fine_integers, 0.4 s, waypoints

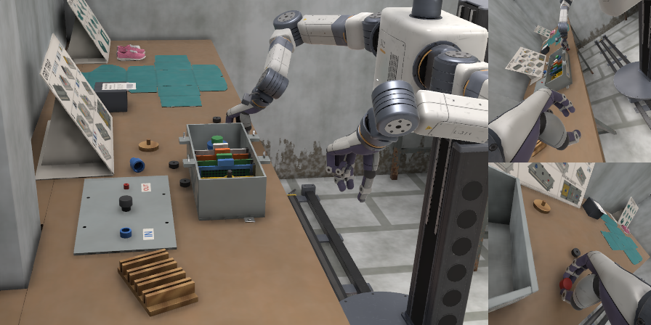R 467 -284 21, 1 -1 -100, 69 -72 1, 16, tips 15 29 124, 23 62 125, 6 60 125, -10 43 56, -22 42 51. L 380 481 219, 1 0 -100, -26 96 0, 35, tips 15 -22 125, 24 -71 125, 6 -72 126, -10 -40 66, -21 -39 59. Base. Camera 792 1525 752, -17 -90 -40, -98 18 3
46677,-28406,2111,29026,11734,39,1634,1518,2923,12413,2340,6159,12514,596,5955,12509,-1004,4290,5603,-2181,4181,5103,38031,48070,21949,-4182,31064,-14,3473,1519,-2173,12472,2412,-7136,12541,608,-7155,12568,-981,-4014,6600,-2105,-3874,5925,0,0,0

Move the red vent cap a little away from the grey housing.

46641,-28430,1542,29020,11731,48,147,1518,4423,12013,2227,5544,12308,636,5278,12219,-996,4252,5600,-2122,4109,5118,38032,48064,21950,-4183,31065,-14,3481,1539,-2149,12468,2420,-7225,12556,607,-7150,12571,-987,-4010,6610,-2078,-3877,5927,1,10,-1
